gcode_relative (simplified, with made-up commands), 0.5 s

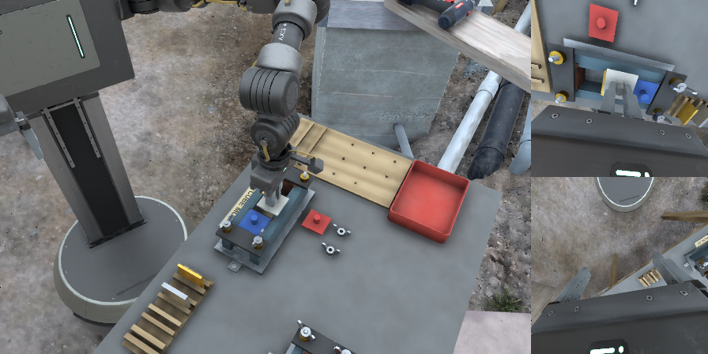R 361 -137 1138, 0 0 -100, 0 100 0, 110. L 544 307 947, 0 0 -100, 46 -89 0, 14. Base. Camera 1036 -24 1716, -54 35 -76, 53 85 1

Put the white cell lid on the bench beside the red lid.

T2 G91 G1 X66.1 Y25.2 Z-14.3 A0.0 B0.0 C0.0 S0.3
